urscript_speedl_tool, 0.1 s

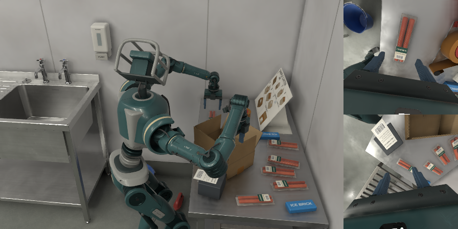R 269 871 1191, 1 100 0, 71 -1 70, 60. L 240 1069 1859, -2 100 -1, 99 2 -15, 83. Base. Camera 1174, -1 52 86, 100 2 0

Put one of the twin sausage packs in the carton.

speedl(in_tool([0.000, 0.000, 0.000, 0.00, 0.00, 0.00]), a=5) # right
rq_move(116) # right
speedl(in_tool([-0.001, 0.001, 0.061, 0.00, 0.00, 0.00]), a=5) # left
rq_move(62) # left
set_base([0.000, 0.000, 0.00])
